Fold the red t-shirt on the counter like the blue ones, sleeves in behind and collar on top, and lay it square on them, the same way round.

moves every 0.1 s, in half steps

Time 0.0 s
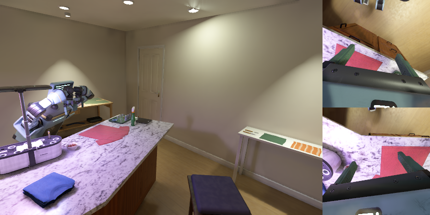C515 R289626629500600501511499599110e256604566 L279635694500600501512499599110e278607766

hold
B502502498
B507506494
B513513488
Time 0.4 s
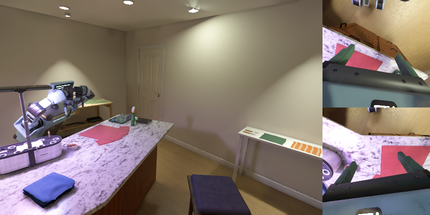C515 R289626628500600501512499599110e256604567 L280635694500600501513499599110e280607766

B520519483
B525524478
B530528474
B533531471
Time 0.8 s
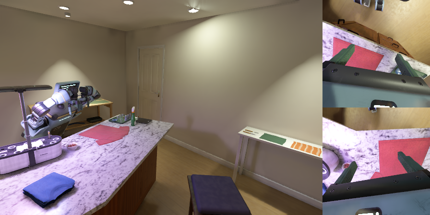C515 R300626631500600501519499598110e261604571 L295635697500600501520499598110e298607769

B535533470
B535533469
B535532470
B532530472
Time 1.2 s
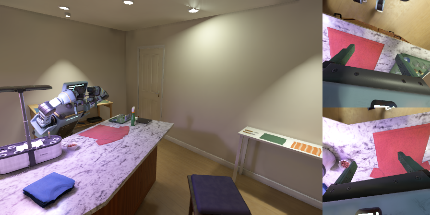C515 R311626634500600500527500596110e269604577 L313635700500600501528499596110e324607771

B529527475
B524522478
B519517483
B512512489
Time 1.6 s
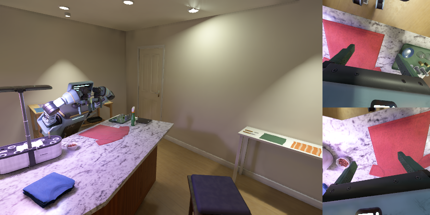C515 R321626634500600500534500594110e274604581 L327635700500600501535500594110e343607770

B506506495
hold
hold
hold
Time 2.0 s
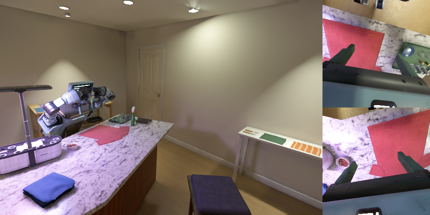C515 R322626634500600501535499594110e275604582 L328635700500600501536499593110e345607770

hold
hold
hold
hold
